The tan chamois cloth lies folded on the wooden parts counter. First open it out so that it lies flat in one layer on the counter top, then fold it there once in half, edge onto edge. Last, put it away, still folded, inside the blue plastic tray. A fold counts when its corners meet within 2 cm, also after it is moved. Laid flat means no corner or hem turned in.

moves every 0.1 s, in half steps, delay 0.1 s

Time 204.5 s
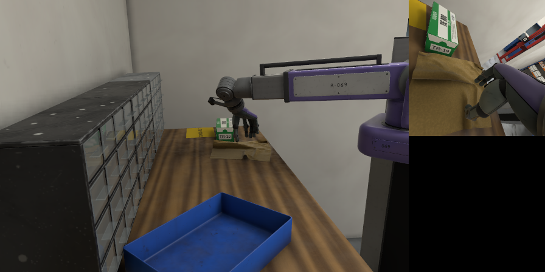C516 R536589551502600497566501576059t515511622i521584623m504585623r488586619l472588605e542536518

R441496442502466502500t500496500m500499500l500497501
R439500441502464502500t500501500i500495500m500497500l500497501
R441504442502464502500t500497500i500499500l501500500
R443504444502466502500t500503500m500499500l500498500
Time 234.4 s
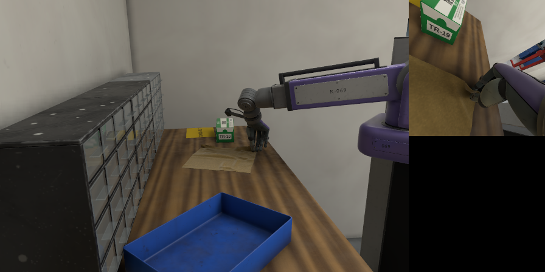C516 R547602554496600491548510587000t514540623i522551620m504550624r488548620l473562608e560545520

Rl500489498
hold
hold
R501484496
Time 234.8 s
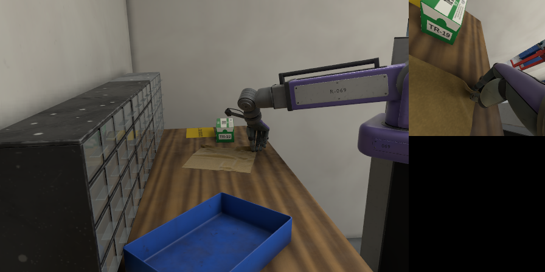C516 R547602554496600491548510587000t515540623i522551620m505550624r488548620l472550606e560545520

R499466494
R496450483498500498500
R492446472499498496500
R487446458502496492500
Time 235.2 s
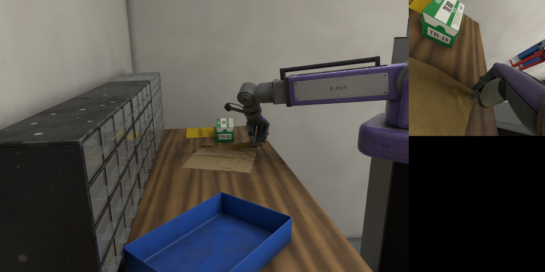C516 R547595552497600490548510587000t515540623i522551620m505550624r488548620l472550606e560541519

R485448449504496491500
R484456445503496488500
R482460443503496488500
R481468438503494488500
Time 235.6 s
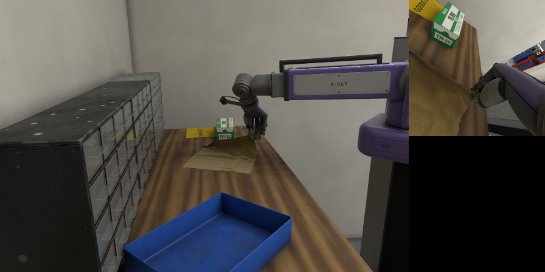C516 R544586542504600492546505589000t515540623i522551620m505550624r488548620l472550606e556533511

R480474434503494488500
R481486430503496488500
R481494430503496488500
R481506430500496490500
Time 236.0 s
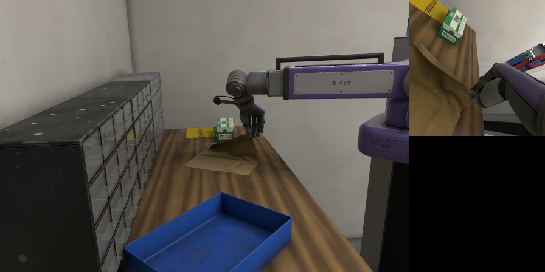C516 R541581531511599495544500590000t515540623i522551620m505550624r488548620l472550606e550531500

R482514433500494490500
R482524434501494488500
R483530437503496488500
R482538441502498492500
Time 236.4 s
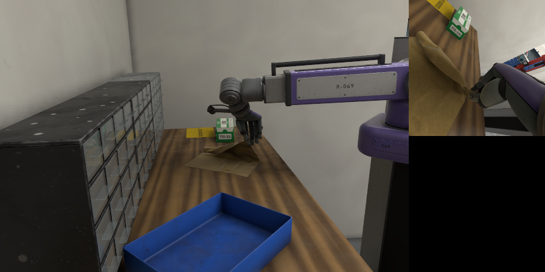C516 R537585517520598497540495592000t515540623i522551620m505550624r488548620l472550606e545534489

R485542446501498494500
R488546452
R489548459
R492542470
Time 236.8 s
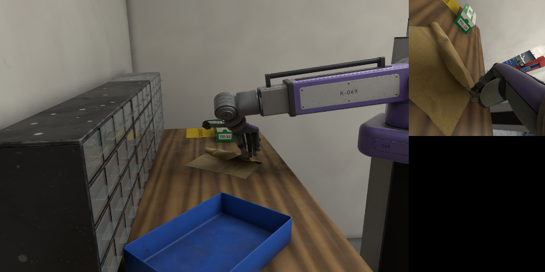C516 R534593507523597499539492592000t515540623i522551620m505550624r488548620l472550606e540541479

R494532480
R498518489
R499506496
hold
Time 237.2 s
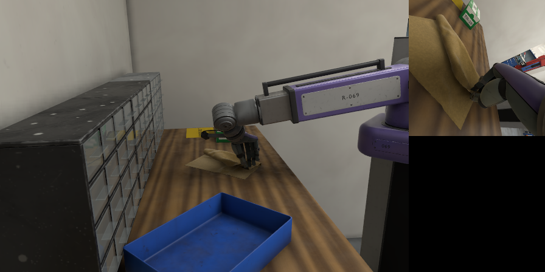C516 R533599503523597499539492592000t515540623i522551620m505550624r488548620l472550606e539547476

hold
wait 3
R498500491500502502500
R498500483501506506500
R495500476500510508500
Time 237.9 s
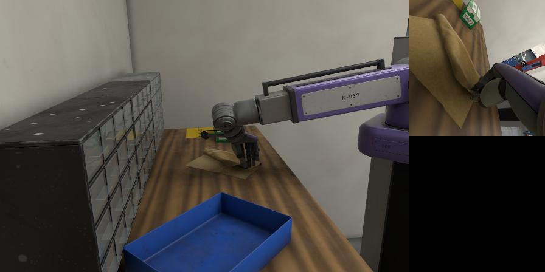C516 R533599502522597498540493592000t515540623i522551620m505550624r488548620l472550606e539547476

R495500474502512509500
R494500474502512509500
R494500472502510509500
R494500472500510508500
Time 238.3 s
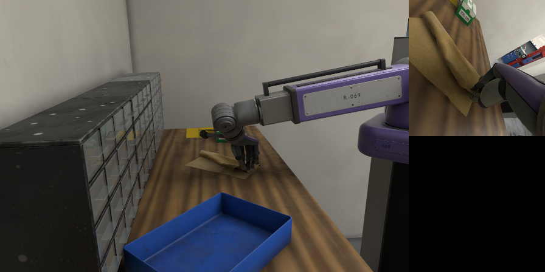C516 R532599498517598498546494589000t515540623i522551620m505550624r488548620l472550606e538547472

R494500472500510508500
R495500476500510508500
R497500479500510508500
hold
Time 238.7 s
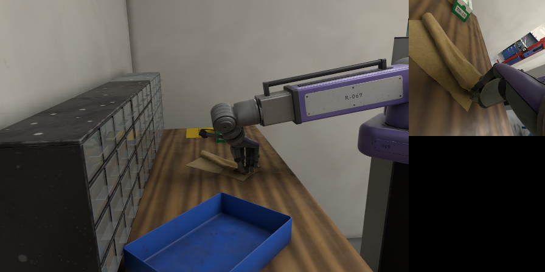C516 R530599492511599498553496585000t515540623i522551620m505550624r488548620l472550606e538546469

R499500496
hold
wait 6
R505486507500498500500
R510474512500494500500
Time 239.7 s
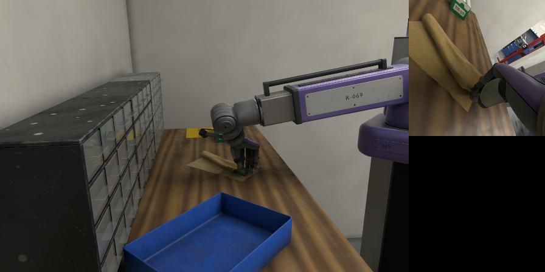C516 R530599491509600497554497584000t515540623i522551620m505550624r488548620l472550606e538546468

R514460520500492500500
R517456524498490500500
R518456531498490500500
R521460535498490502500
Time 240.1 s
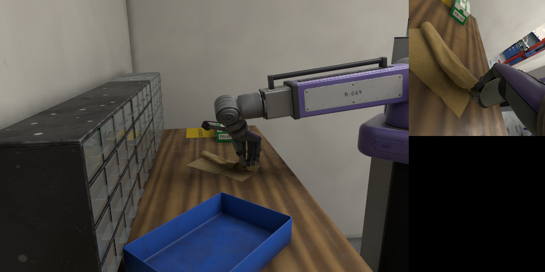C516 R532593495510600497550498586000t515540623i522551620m505550624r488548620l472550606e541540470

R520464539500490502500
R521468542500490500500
R521470544500490500500
R521470544498490500500
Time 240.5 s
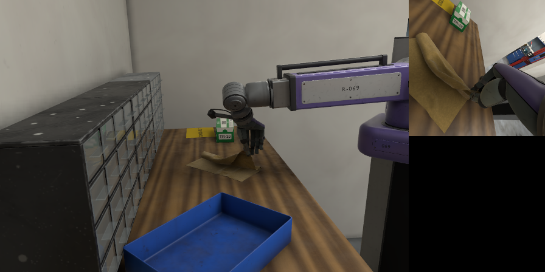C516 R536586502509600497544499590000t515540623i522551620m505550624r488548620l472550606e547534476

R518474539498492500500
R514480530500492500500
R508488518
hold
